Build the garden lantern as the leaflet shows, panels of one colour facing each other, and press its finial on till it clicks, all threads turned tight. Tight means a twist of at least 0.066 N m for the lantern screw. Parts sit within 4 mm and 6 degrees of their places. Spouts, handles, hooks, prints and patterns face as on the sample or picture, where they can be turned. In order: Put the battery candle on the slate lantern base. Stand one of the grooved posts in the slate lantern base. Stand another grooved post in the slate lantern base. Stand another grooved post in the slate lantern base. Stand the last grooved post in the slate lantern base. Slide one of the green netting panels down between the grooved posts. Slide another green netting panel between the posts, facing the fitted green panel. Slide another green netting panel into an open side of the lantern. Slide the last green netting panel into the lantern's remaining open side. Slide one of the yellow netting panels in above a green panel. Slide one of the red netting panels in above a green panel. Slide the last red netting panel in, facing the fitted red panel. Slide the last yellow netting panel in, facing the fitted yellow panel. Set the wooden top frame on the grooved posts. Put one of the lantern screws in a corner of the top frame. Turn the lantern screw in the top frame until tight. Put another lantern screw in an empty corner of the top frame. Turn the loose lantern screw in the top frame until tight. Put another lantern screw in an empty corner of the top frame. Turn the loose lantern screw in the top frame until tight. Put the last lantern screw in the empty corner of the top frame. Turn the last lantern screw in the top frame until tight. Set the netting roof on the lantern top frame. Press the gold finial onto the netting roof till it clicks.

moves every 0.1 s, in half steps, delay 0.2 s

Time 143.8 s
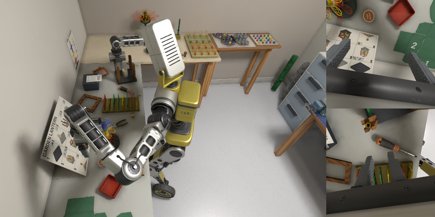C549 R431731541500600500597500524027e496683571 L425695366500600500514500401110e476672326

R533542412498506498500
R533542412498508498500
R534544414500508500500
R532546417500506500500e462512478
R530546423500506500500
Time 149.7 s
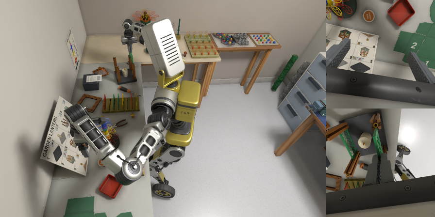C549 R445721587502600495594500534003e513682576 L425695366500600500514500401110e476672326

hold
hold
R501518496505502503500
R503540493509502504500
R503562495
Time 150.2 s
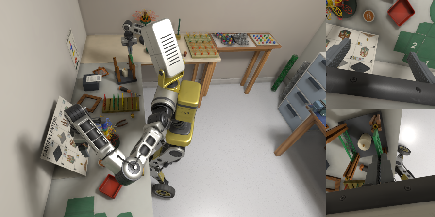C549 R445723587502600496594500534003e514683576 L425695366500600500514500401110e476672326

R502576500502500502500
R500586500
R500586502
R500578502
R500566500e496504501
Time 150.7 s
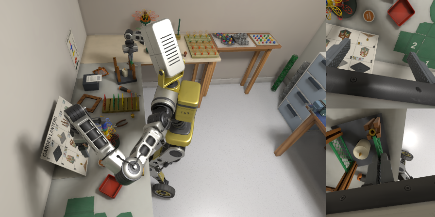C549 R446743586500600500594500533003e517688576 L425695366500600500514500401110e476672326

R498548500e496500499
R498530500e496506499
R500516500
hold
R500500500
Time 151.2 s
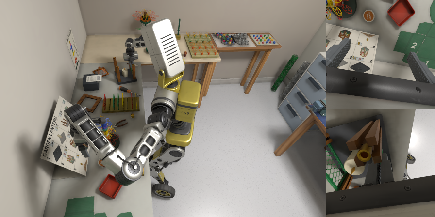C549 R445757587500600500594500533003e516690576 L425695365500600500514500401110e476672326

hold
R500500500502500500524
hold
R500500500500500500500
hold
hold
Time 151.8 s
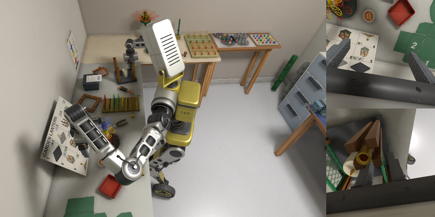C549 R445757587500600500594500533027e516690576 L425695366500600500514500401110e476672326

hold
R500478500
R500452498
R498422492 L500500500
R496406484500502500500
R490402465
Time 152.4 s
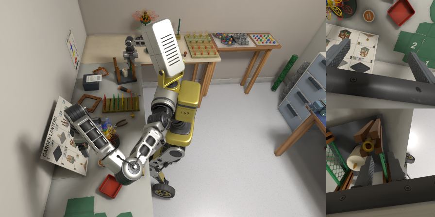C549 R445744586500600500594500533027e517688576 L425695366500600500514500401110e476672326

R485412444500504498500
R478436421500506498500
R474460405500506500500e466486494
R472484398500506500500e463488492
R471502394500508500500e457492489
